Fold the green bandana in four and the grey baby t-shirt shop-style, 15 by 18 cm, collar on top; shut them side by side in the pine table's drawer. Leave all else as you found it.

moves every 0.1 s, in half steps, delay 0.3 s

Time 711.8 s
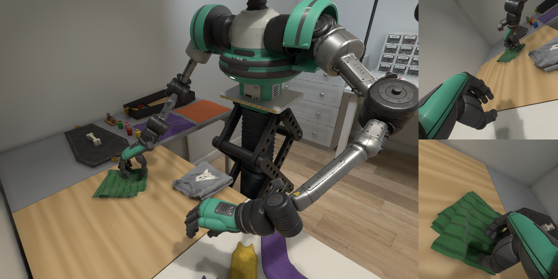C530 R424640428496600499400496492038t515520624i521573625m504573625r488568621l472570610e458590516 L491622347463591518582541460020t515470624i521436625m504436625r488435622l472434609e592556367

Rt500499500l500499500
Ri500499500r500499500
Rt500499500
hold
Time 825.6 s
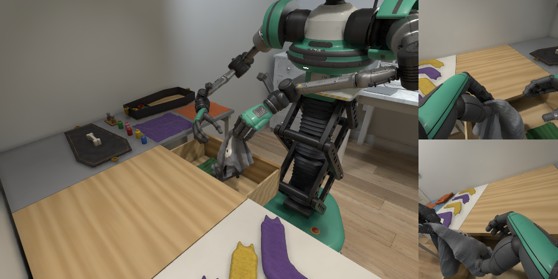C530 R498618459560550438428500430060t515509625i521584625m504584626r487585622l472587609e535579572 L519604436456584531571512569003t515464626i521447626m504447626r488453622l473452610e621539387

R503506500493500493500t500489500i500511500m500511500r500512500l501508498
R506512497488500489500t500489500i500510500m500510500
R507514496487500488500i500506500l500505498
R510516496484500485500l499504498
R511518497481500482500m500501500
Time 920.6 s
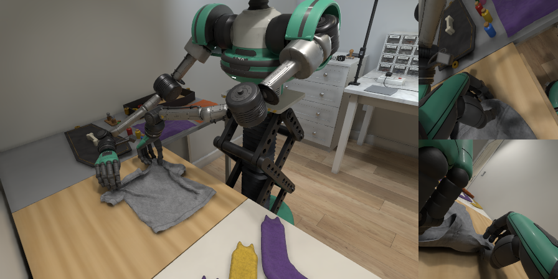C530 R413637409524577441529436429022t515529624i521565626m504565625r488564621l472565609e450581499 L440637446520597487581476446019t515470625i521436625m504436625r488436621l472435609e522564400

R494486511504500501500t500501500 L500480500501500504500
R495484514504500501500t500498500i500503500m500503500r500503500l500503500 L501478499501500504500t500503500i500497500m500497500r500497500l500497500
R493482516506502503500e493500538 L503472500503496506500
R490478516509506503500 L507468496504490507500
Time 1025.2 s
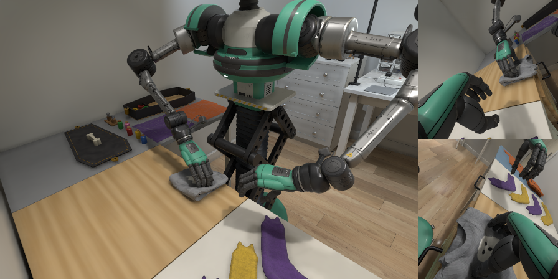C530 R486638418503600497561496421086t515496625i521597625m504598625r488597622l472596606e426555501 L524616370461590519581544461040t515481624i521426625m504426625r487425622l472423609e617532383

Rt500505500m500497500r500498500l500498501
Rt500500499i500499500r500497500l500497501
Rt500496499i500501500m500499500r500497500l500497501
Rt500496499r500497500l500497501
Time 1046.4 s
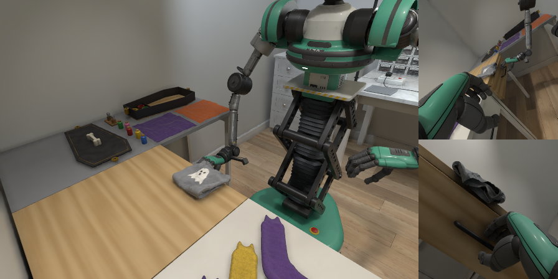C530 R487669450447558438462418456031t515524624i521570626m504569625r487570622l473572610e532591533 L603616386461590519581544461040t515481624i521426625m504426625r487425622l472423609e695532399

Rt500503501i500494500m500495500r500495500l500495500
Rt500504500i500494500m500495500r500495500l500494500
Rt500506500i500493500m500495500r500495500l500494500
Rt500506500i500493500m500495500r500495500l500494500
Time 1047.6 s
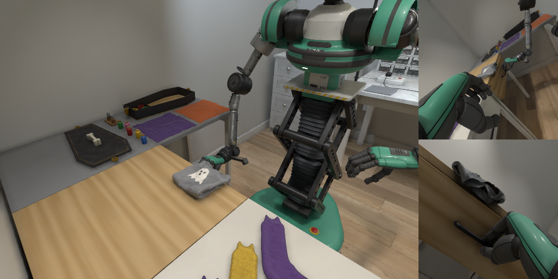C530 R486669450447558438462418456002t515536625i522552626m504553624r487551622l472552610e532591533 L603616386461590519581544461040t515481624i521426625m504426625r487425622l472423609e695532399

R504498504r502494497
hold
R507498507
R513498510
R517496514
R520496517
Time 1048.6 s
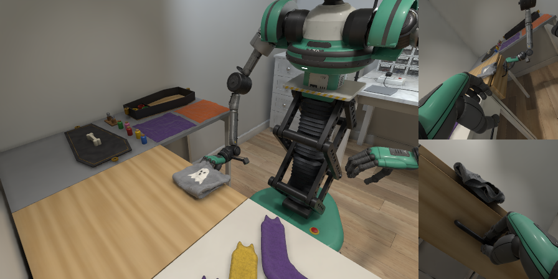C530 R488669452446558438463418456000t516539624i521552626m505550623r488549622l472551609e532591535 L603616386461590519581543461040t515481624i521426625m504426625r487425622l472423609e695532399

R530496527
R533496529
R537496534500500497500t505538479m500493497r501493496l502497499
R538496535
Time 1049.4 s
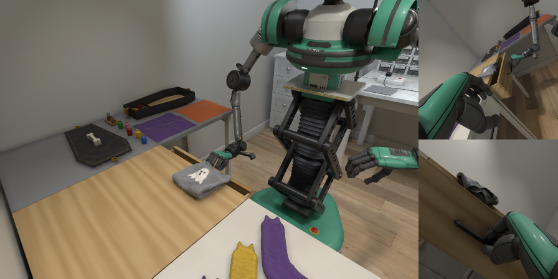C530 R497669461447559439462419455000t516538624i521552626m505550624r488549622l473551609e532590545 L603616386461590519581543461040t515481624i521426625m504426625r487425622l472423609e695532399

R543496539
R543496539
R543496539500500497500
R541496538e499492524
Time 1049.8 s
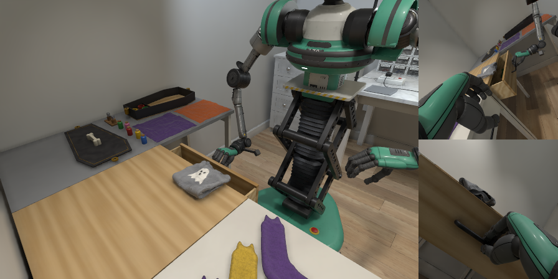C530 R504669467447560439462420454000t516538624i521552626m505550624r488549622l473551609e532589550 L603616386461590519581543461040t515481624i521426625m504426625r487425622l472423609e695532399

R541496538500500497500e500492523
R541496538500500497500
R543496539503502497500
R543496539
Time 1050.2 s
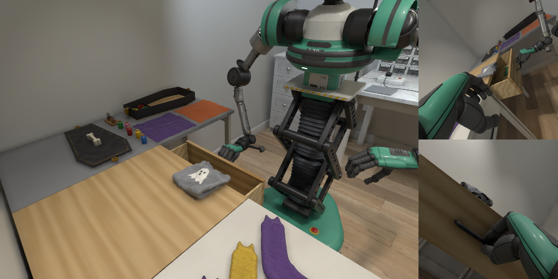C530 R511669474448560440461420454000t516538624i521552626m505550624r488549622l473551609e533588555 L603616386461590519581543461040t515481624i521426625m504426625r487425622l472423609e696532399

R543496539500500497500
R541496538500500497500
R538496535501500496500
R536496532
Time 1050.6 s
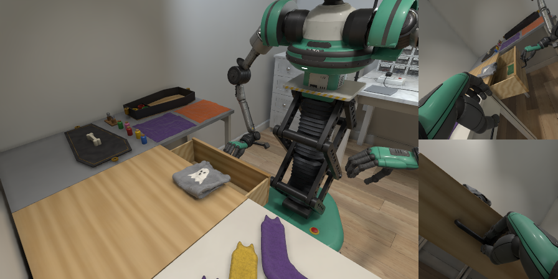C530 R518669481448562441460421453000t516538624i521551626m505550624r488549622l473551609e534587559 L603616386461590519581543461040t515481624i521426625m504426625r487425622l472423609e696532399

R533496529
R530496527501500499500
R527496524
R524496521
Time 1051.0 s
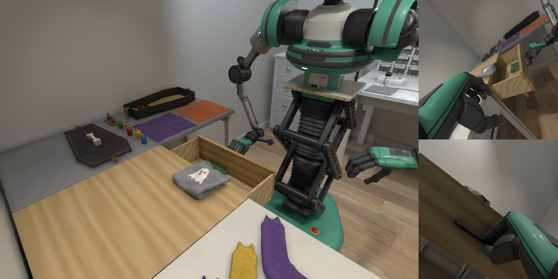C530 R524669487449563442459422452000t516538624i521551626m505550624r488549622l473551609e535586563 L603616386461590519581543461040t515481624i521426625m504426625r487425622l472423609e696532399

R521496518
R518496515500500497500
R516496513t505537480i497476488r501492495l502498499
hold
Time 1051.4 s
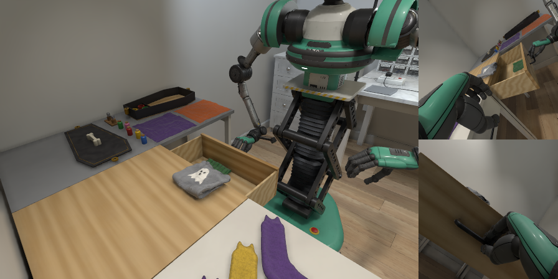C530 R528669491449564442459423451000t516538624i521551626m505550624r488549622l473551609e536585565 L603616386461590519581543461040t515481624i521426625m504426625r487425622l472423609e696532399

R510496507
hold
hold
hold
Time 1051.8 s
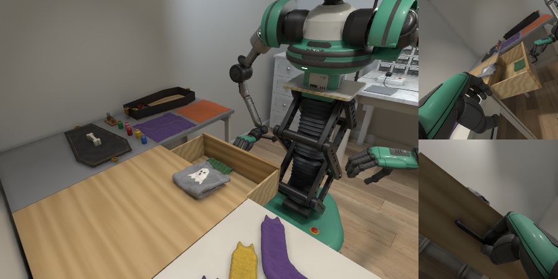C530 R530669493450564442458423451000t516538624i521551626m505550624r487549622l473551609e537585566 L603616386461590519581543461040t515481624i521426625m504426625r487425622l472423609e696532399

R504496501t503526489i498484493m500496498r502494497l501499499
R503496500t500506498i500496498m500499499r501499499l500499500
Rt500499500i500501500m500501500r500501500l500501500
Ri499500500
R503496503i499501500l500501500
R504496504t500500499i500501500m500501500r500501499l500502500
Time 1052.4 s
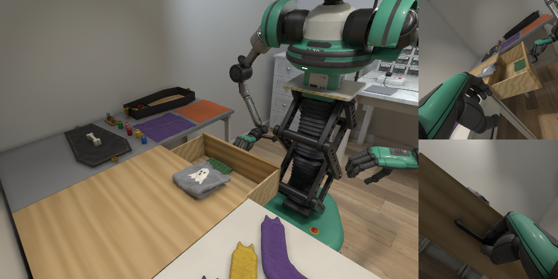C530 R530669493450564442458423451000t516537624i522551626m505550624r487549622l473551609e537585566 L603616386461590519581543461040t515481624i521426625m504426625r487425622l472423609e695532399

Rt500496500i500509501m500507500r499508501l500506500
R504496504t500489500i500511498m500515501r500518501l500515500
R503496503t500484499i500518499m499521500r501519499l499514501
R501496501t500491500i500511499m499513500r502511498l500509501 Lt500501500i500499500m500499500r500499500l500499500
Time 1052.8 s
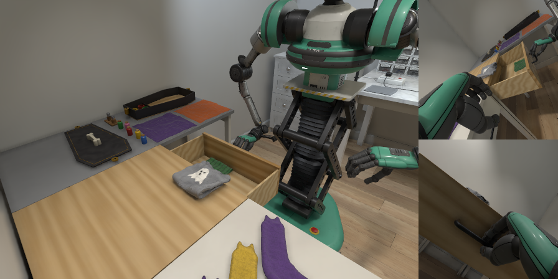C530 R530669493450564442458423451003t515535624i521554626m505552625r486552622l473552609e537585566 L603616386461590519581543461040t515481624i521426625m504426625r487425622l472423609e696532399

R503498503t500498500m499504500r501504499l500508500
R506498506 L500500500500498500500i500499500
R510494510 L499500501501496501500
R513488513 L499500504501496501500
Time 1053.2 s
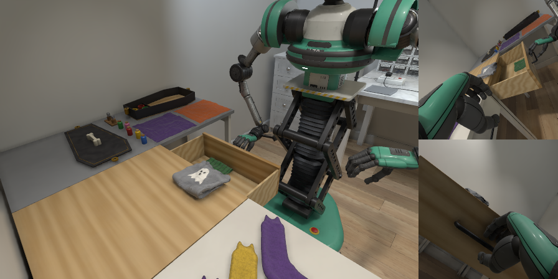C530 R531668494450564442458423451035t515521624i521570625m505572625r487571621l472567610e537585566 L603616386461590519581544461040t515481624i521426625m504426625r487425622l472423609e696532399

R514482517 L497500506500494503500
R514478517t500497500i500503500m500503500r500503500l500504500 L497500506500494503500t500502500i500498500m500498500r500498500l500498500
R513472515t500496500m500504500r500504500 L493500507501492501500
R509466514501500499500 L492500509503490503500m500498500
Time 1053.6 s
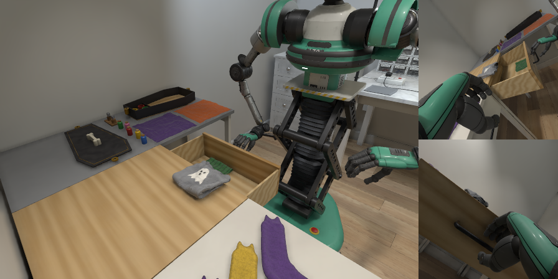C530 R533667496450564442458423451032t515523624i521571625m504570625r487571621l472573609e537584568 L603616386460590518582544463042t515482624i521425625m504425625r487424622l472422609e696532399

R506454514504500496500 L487498513504486504500
R503442514506500494500 L485498518504482504500
R501428513506500494500 L480500523504482504500
R500422511506500494500e463438529 L478502526504482504500
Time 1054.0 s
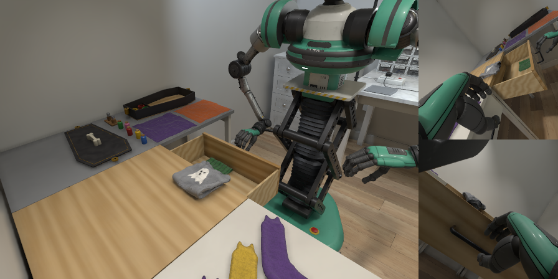C530 R535662499450565443458424451039t515520624i521574625m504574625r487575621l472576609e535580572 L601617388457589517583546468045t515483624i521423625m504423625r487423622l472421609e696531400

R497418509506500494500e465434524 L475500528506482506500
R496420507506500494500t500497500i500503500m500503500r500502500l500503500 L473500530506482506500t500503500i500497500m500498500r500497500l500497500
R490420504506498491500t500495500i500506500m500505500r500505500l500505500 L470500530504480507500m500497500
R487424501504494487500 L468500533504478507500t500503500i500497500
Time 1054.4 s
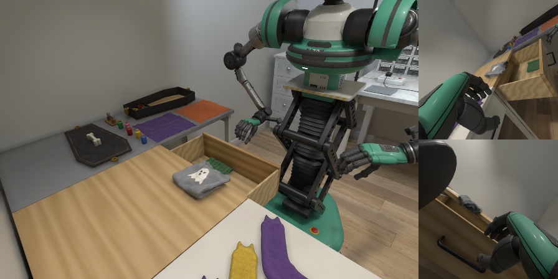C530 R536649502453570446454428447040t515519624i521574625m504574625r487575621l472576609e529569578 L598617392453587514585549480045t515483624i521423625m504423625r487422622l472421609e697531400

R482422496504494484500 L463500537504476507500l500499500
R479424493504494482500 L461502537506476506500
R477428492503494483500 L461504537506478506500
R479436490503494486500 L465502533503482506500
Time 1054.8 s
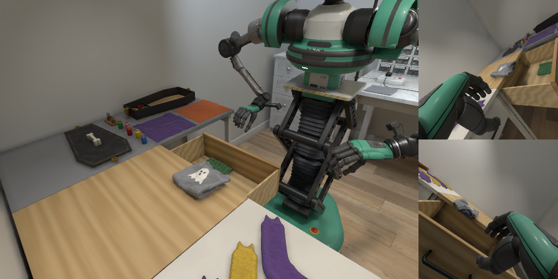C530 R534633503458575448451434444048t515515624i521579625m504579625r487579621l472581609e522554583 L592616398447584510584553494051t515486624i521420625m504420625r487420622l472418609e697532400

R483450492503496489500 L472502526501486504500
R487464493501498493500 L480500517501488504500
R493482496501498496500 L489500509
L496500504500498500500
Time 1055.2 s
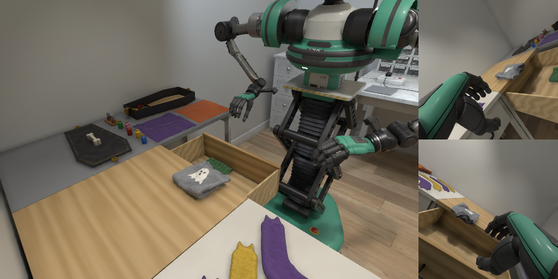C530 R531619501470581449446442440050t515515624i521580625m504579625r487580621l472581609e519534585 L584617405443582505582556508052t515487624i521420625m504420625r487420622l472417609e694537399

R499500501500500500500
L500498500
hold
R501500499
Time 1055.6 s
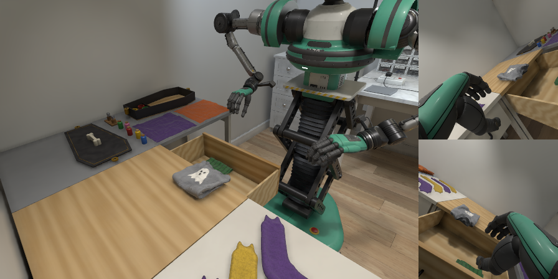C530 R529614500474582450445445438050t515515624i521580625m504579625r487580621l472581609e519527585 L581617407442581503581558513052t515487624i521420625m504420625r487420622l472417609e693540398

R500504494501500501500
R500512486506498500500
R501522476510498501500
R504530465514496503500
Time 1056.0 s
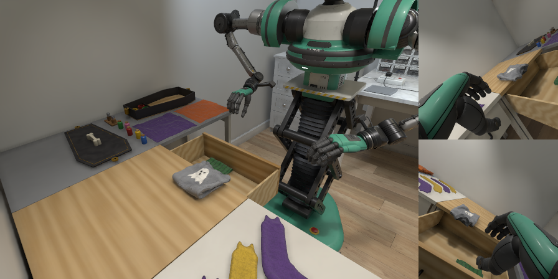C530 R529614500473582450445444438050t515515624i521580625m504579625r487580621l472581609e519527585 L581617407442581503581557513052t515487624i521420625m504420625r487420622l472417609e693540398

R505536455517496503500
R508538446520494500500
R514538438521492498500e507572490
R517534429521490496500e521582496
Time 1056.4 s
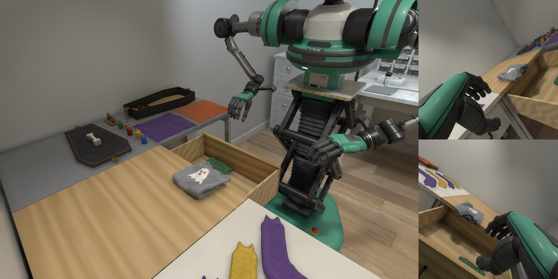C530 R529619495473585455447448433050t515515624i521580625m504579625r487580621l472581609e518533585 L581617407442581503581557513052t515487624i521420625m504420625r487420622l472417609e693540398

R519530426518490493500e531588494
R519520421515486490500e538588493
R522510418508482486500e547586493
R522504421501480482500e559584497
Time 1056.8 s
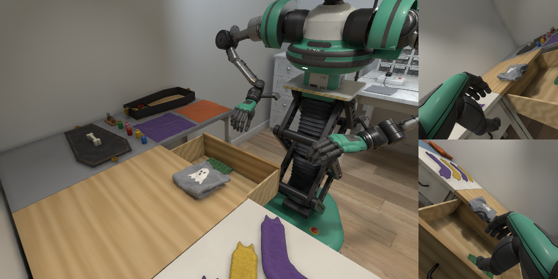C530 R532627482477592467450460423050t515515624i521580625m504579625r487580621l472581609e520548583 L581617407442581503581557513052t515487624i521420625m504420625r487420622l472417609e693540398

R519496426491480480500e571576500
R507486436480482480500e583566504
R488476449472488483500e591556508
R464470468466496489500e593546511
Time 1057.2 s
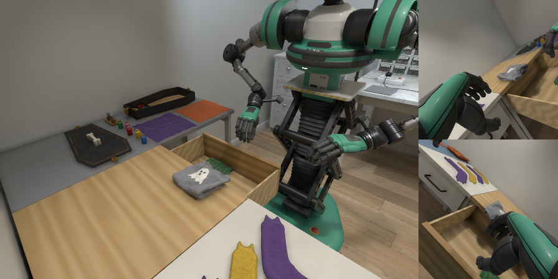C530 R537629466491595469456469416050t515515624i521580625m504579625r487580621l472581609e529565582 L581617407442581503581557513052t515487624i521420625m504420625r487420622l472417609e693540398

R443468486462506496500e595534509
R428470508463514503500e592524509
R418474526468522507500e588518508
R418480540475526509500e579512505
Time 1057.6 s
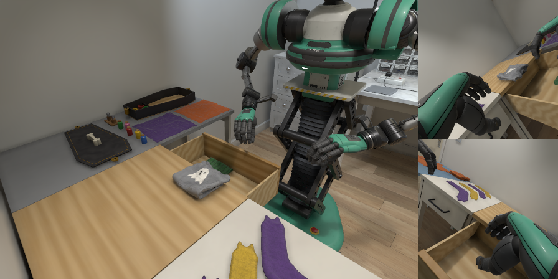C530 R534624456503587451458457420050t515515624i521580625m504579625r487580621l472581609e546577582 L581617407442581503581557513052t515487624i521420625m504420625r487420622l472417609e693540398

R424484546480526511500e568506502
R438488546486524511500e555502501
R454494538492520509500
R473496524494512506500
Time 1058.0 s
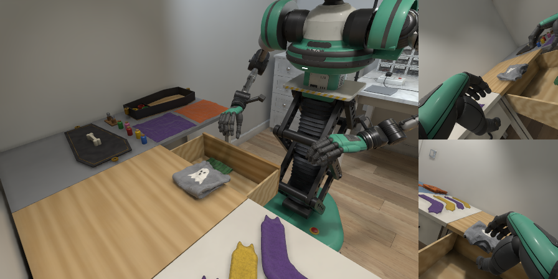C530 R517619461491575434450439438050t515515624i521580625m504579625r487580621l472581609e562581584 L581617407442581503581557513052t515487624i521420625m504420625r487420622l472417609e693540398

R487496510
R497500503
hold
hold
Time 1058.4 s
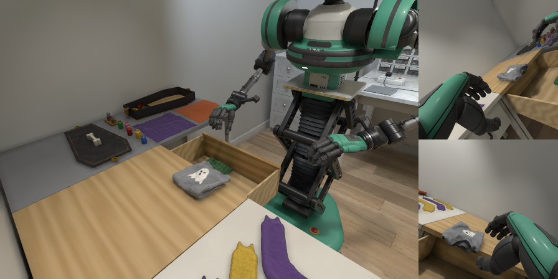C530 R508617468479570432447433448050t515515624i521580625m504579625r487580621l472581609e571581584 L581617407442581503581557513052t515487624i521420625m504420625r487420622l472417609e693540398

hold
R500502497t500502500r500497500l500498500 L489500509500496500500t500499500m500501500r500503500l500504500
R500504497t500507500i500497500m500499500 L475502517500494503500t500494500i500503500m500502500
R497508497t500502500i500498500m500498500 L459504530500490506500t500497500i500502500r500502500l500502500
R496510496497500500500t500504500i500497500 L448508536501486507500t500496500i500502500r500501500l500501500
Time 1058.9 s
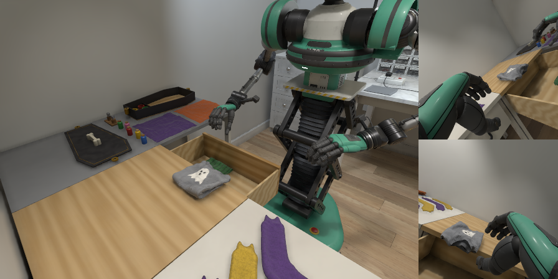C530 R508617468479570432447433448050t515515624i521580625m504579625r487580621l472581609e571581585 L581617407442581503581557513052t515487624i521420625m504420625r487420622l472417609e693540398

R494514492t501511498i499494499m500496499 L435510546501482507500t501489498i500506499m500504499r500501500
R494516489t500499500i500499500m500499500 L428514547501478507500t500498500i500501500m500501500
R494518489499498501500 L427516549501478507500t500503500i500500501m500501500
R493516487t499493501 L430516546500478508500i500499501
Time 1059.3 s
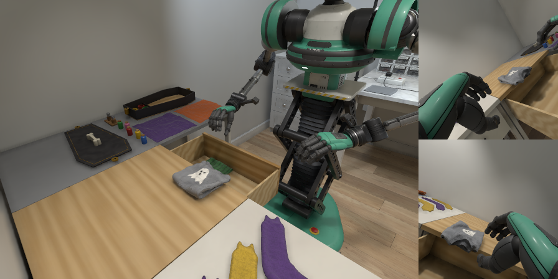C530 R508619467479569431447432449042t515520624i521577625m504577625r487577621l472579609e571582584 L572618413439579499577560520045t515482624i521422625m504422625r487422622l472421609e690548398

R491518486 L431516541500478508500
R493518484497500500500t500501500i500498500m500498500r500498500l500497500 L434518539500478508500t500498500i500503500m500502500r500503500l500503500
R491520486t500505500m500499500 L438520534500480508500m500501500e431570533
R490520485497500503500t500501500m500498500l500498500 L441522531499484510500t500490499i500505499m500502500
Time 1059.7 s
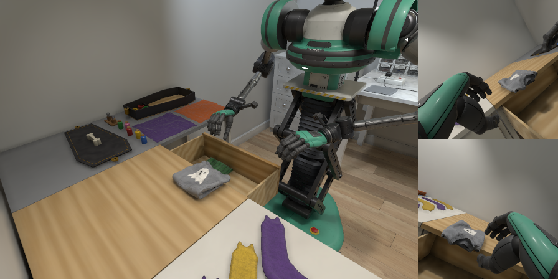C530 R506623465479568430448432449043t515518624i521576625m504576625r487577621l472579609e569584581 L557621422435576490570564532044t515482624i521424626m504423625r487423622l472421609e678566400

R487522482497500503500t500505500i500498500 L437524524497486509500t500499500i500502500m500500501
R486522480497498503500t500498500i499500500 L435530517496488507500t500494499i500504499m500502500
R484526479497498503500i500501500 L434532510496488507500t500504501i500499500
R483526477497500503500i500501500 L434534505496490507500i500498500
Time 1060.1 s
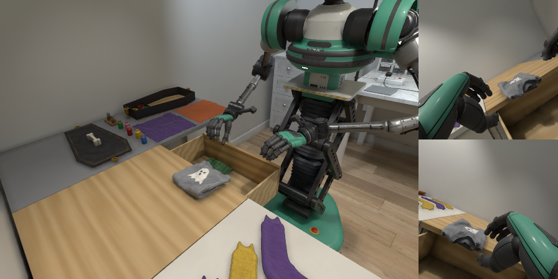C530 R504627461478567429449430450039t515521624i521574625m504575625r487575622l472577609e567587578 L545625429433571481561568540035t515477624i521428625m504425625r487426622l472424609e665581406

R481526476496500501500t500499500 L435534500496490507500
R481524476496500501500 L438534495496490507500
R479522476497500503500 L448532490496488507500
R480520477497500503500 L456526488496488507500
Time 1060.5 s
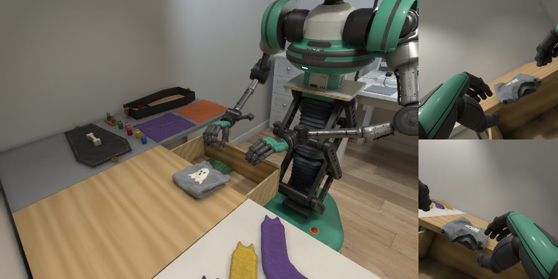C530 R501632457477565427450428452040t515519624i521574625m504574625r487575622l472577609e564590572 L531632430431568474554572543037t515479625i521427625m504426625r487426622l472424609e651590415

R480518477497498503500 L465522485496492507500
R481516479497498503500 L469518483497496506500
R479514479497500503500 L474514480497498503500
R479512479 L477512480499500501500e472494500
